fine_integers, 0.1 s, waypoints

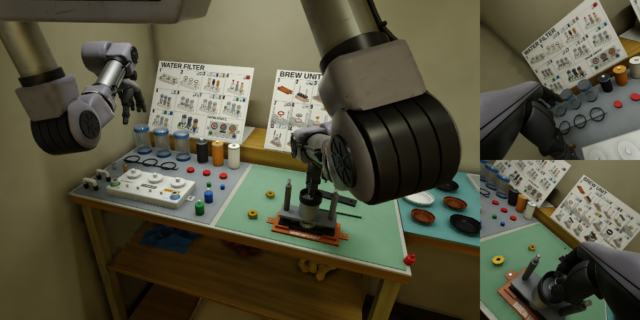R 234 -337 132, 2 7 -100, 100 -2 2, 10, tips 15 35 124, 22 61 125, 5 59 125, -12 42 56, -28 40 51. L 436 224 236, 0 0 -100, -100 0 0, 96, tips 15 12 123, 26 -105 124, 5 -106 125, -16 -106 122, -40 -102 103. Base. Camera -452 -234 569, 88 11 -47, 13 -99 1
23357,-33666,13213,-22215,-21701,-939,999,1510,3521,12445,2170,6106,12505,500,5933,12525,-1171,4227,5613,-2761,3956,5126,43614,22373,23568,-22212,22211,3,9600,1505,1199,12308,2592,-10543,12444,500,-10619,12530,-1612,-10634,12168,-3972,-10202,10319,0,0,0

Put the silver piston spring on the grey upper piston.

23399,-33612,13182,-22226,-21696,-929,1184,1510,3421,12445,2170,6206,12505,500,6033,12525,-1171,4127,5613,-2732,3937,5125,43622,22369,23556,-22213,22214,0,9600,1500,1196,12309,2592,-10541,12444,500,-10618,12530,-1612,-10633,12168,-3972,-10202,10319,27,-5,-3
